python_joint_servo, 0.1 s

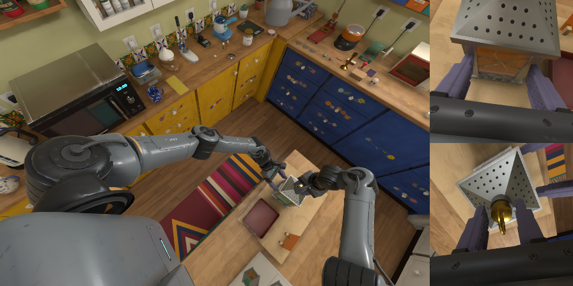R joints 61 0 -56 29 -76 -41 109, 590 -75 202, 0 0 -100, 6 100 0, 39. L joints 48 9 -81 32 -30 27 -152, 573 -8 103, 19 -78 -60, -97 -23 0, 74. Torso joints 786. Base. Camera 195 50 957, 25 35 -90, 81 -58 0
right.servo_j([1.069, -0.007, -0.979, 0.505, -1.329, -0.723, 1.902])
right.gripper.move(0.039)
left.servo_j([0.836, 0.151, -1.420, 0.556, -0.525, 0.467, -2.661])
left.gripper.move(0.074)
torso.move(0.786)
base.move(0.000, 0.000, 0.000)

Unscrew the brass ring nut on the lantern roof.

right.servo_j([1.064, -0.006, -0.963, 0.510, -1.330, -0.739, 1.972])
right.gripper.move(0.000)
